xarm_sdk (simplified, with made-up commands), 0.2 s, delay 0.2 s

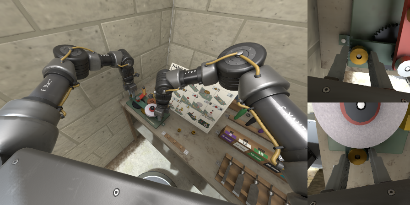R 483 46 68, 0 0 -100, 97 -26 0, 33. L 629 293 67, 0 0 -100, -60 -80 0, 33. Base. Camera 126 17 618, 64 14 -76, 21 -98 0
right.set_servo_cartesian([483.1, 46.0, 67.5, -179.8, 0.0, 75.1])
right.set_gripper_position(254)
left.set_servo_cartesian([628.9, 292.8, 67.3, 179.9, -0.3, -37.1])
left.set_gripper_position(252)
base.move(0.0, 0.0, 0.0)

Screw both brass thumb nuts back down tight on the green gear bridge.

right.set_servo_cartesian([485.0, 46.1, 67.8, -179.9, 0.0, 104.2])
left.set_servo_cartesian([629.1, 293.4, 67.4, 179.9, -0.2, -7.9])
